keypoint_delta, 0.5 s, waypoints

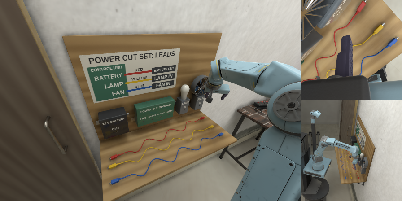R 319 326 562, 10 92 38, 97 -1 -24, 72. Base. Head 1 32. Camera 1402, 0 53 85, 100 0 0

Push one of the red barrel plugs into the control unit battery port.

R500620500 B500500500
